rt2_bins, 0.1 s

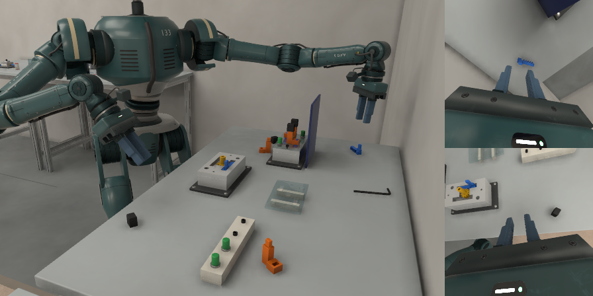R 466 -131 117, 45 46 -76, 71 -70 0, 24. L 485 591 131, -3 -6 -100, -96 27 1, 32. Base. Camera 1254 -326 438, -83 43 -35, 46 89 1

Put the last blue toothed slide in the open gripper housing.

0 128 128 128 128 128 128 200 127 129 115 133 126 123 181 128 128 128
